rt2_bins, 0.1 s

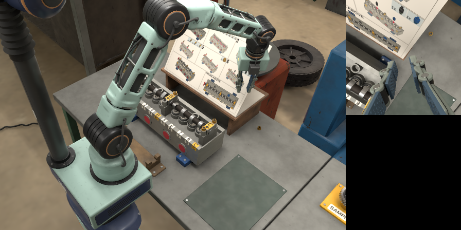R 589 -44 293, 12 15 -98, 76 -65 -1, 26. Base. Camera -250 -600 1120, 46 53 -71, 75 -66 0

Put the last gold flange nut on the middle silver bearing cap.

0 137 113 129 132 126 119 208 128 128 128
